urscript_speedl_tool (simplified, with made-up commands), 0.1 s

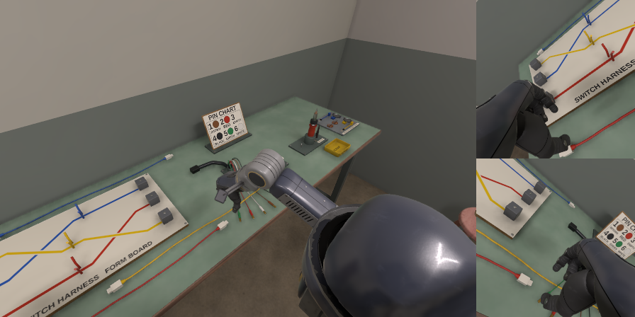R -27 529 431, 0 100 -1, -65 0 76, 24, tips 15 20 125, 15 74 126, 6 44 75, -10 40 67, -21 39 60. L -484 530 78, 0 100 0, 65 0 -76, 24, tips 15 -20 124, 15 -74 125, 6 -43 75, -10 -40 67, -21 -39 60. Base. Head -41 39. Camera 654, 0 63 77, 100 0 0

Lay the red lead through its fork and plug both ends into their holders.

right: speedl(in_tool([0.062, 0.036, 0.171, 0.00, 0.00, 0.00]), a=5)
right: rq_move(192)
right: set_thumb([0.000, 0.000, 0.000])
right: set_index([0.000, 0.000, 0.000])
right: set_middle([0.000, 0.000, 0.000])
right: set_ring([0.000, 0.000, 0.000])
right: set_little([0.000, 0.000, 0.000])
left: speedl(in_tool([-0.131, 0.042, 0.161, 0.00, 0.00, 0.00]), a=5)
left: rq_move(190)
left: set_thumb([0.000, 0.000, 0.000])
left: set_index([0.000, 0.000, 0.000])
left: set_middle([0.000, 0.000, 0.000])
left: set_ring([0.000, 0.000, 0.000])
left: set_little([0.000, 0.000, 0.000])
set_base([0.000, 0.000, 0.00])
set_head([0.00, 0.00])
